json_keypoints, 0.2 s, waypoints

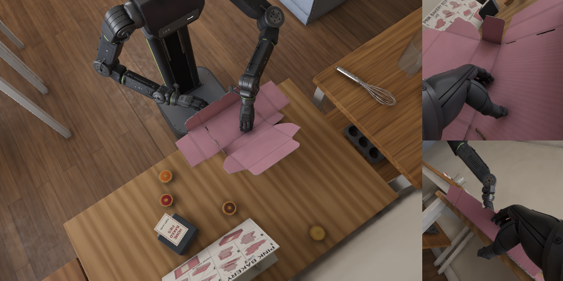R 372 -77 799, 62 48 -62, 49 37 79, 66, tips 12 0 105, 18 78 106, 3 79 105, -10 78 102, -22 76 91. L 544 39 795, 1 0 -100, -77 64 -1, 66, tips 14 -2 104, 18 -79 105, 3 -80 105, -10 -79 102, -23 -79 90. Base. Camera 1045 -317 2122, -35 13 -93, 53 84 -9
{"right": {"points": [297.0, -134.7, 873.5, 350.5, -92.8, 765.6, 392.7, -60.8, 833.2], "thumb": [12.5, 0.1, 104.6], "index": [17.9, 78.1, 105.5], "middle": [3.4, 79.0, 105.1], "ring": [-10.3, 77.9, 102.2], "little": [-22.3, 75.6, 91.4]}, "left": {"points": [542.3, 39.3, 914.6, 510.8, 66.3, 794.1, 576.5, 11.6, 795.0], "thumb": [13.7, -1.6, 104.3], "index": [18.0, -79.0, 105.5], "middle": [2.9, -80.4, 105.3], "ring": [-10.5, -78.7, 102.1], "little": [-23.0, -79.0, 90.2]}, "base": [0.0, 0.0, 0.000]}

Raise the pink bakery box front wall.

{"right": {"points": [334.1, -120.7, 905.8, 369.5, -93.5, 786.4, 421.5, -53.5, 841.9], "thumb": [12.6, 0.1, 104.6], "index": [17.9, 78.2, 105.5], "middle": [3.3, 79.1, 105.1], "ring": [-10.2, 80.6, 101.6], "little": [-23.3, 81.6, 89.5]}, "left": {"points": [541.7, 39.0, 904.2, 509.1, 65.9, 784.2, 573.9, 11.4, 784.3], "thumb": [14.2, -3.2, 104.6], "index": [18.1, -78.4, 105.5], "middle": [5.1, -82.2, 106.4], "ring": [-10.9, -78.4, 102.8], "little": [-23.2, -80.2, 89.6]}}
